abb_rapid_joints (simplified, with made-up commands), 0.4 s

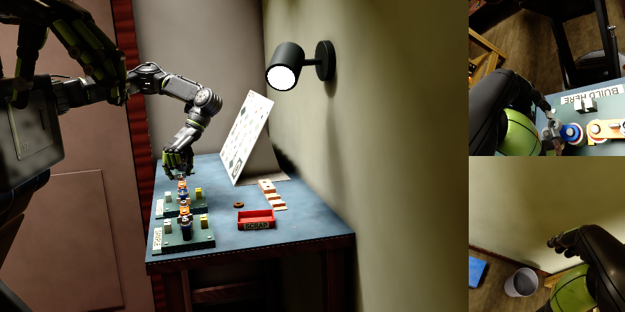R joints 130 74 -87 82 -90 96 -173, 441 -487 417, -1 0 -100, 100 0 -1, 96, tips 15 -12 123, 21 106 124, 4 106 125, -13 107 122, -28 104 102. L joints 96 44 -107 91 131 -86 -105, 400 189 110, -1 0 -100, 82 57 0, 21, tips 15 -21 124, 15 -72 125, 6 -43 67, -10 -41 60, -21 -40 54. Torso joints 440. Base. Camera 663 -946 459, -8 96 -26, 99 7 -8
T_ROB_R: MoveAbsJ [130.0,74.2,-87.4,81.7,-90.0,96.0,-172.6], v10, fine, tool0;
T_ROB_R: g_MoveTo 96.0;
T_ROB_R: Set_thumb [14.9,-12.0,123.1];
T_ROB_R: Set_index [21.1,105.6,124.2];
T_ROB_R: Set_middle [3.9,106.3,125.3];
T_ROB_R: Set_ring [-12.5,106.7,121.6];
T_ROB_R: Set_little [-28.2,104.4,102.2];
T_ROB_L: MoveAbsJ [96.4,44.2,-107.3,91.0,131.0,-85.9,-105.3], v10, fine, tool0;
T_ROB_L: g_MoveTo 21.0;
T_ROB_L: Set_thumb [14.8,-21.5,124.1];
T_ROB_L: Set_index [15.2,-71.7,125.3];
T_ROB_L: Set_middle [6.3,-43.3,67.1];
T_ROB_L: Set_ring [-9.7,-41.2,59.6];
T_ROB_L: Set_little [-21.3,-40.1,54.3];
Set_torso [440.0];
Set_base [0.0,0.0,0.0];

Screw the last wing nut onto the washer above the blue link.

T_ROB_R: MoveAbsJ [129.9,74.4,-87.4,82.1,-90.0,95.9,-172.4], v10, fine, tool0;
T_ROB_L: MoveAbsJ [94.6,39.9,-107.3,89.2,131.4,-80.4,-101.1], v100, fine, tool0;
T_ROB_L: g_MoveTo 6.6;
T_ROB_L: Set_thumb [15.1,-27.5,123.2];
T_ROB_L: Set_index [15.8,-65.8,124.2];
T_ROB_L: Set_middle [6.3,-43.3,67.0];
T_ROB_L: Set_ring [-9.8,-40.9,60.0];
T_ROB_L: Set_little [-21.0,-40.2,54.4];
Set_torso [441.3];
Set_base [-0.1,0.0,0.0];
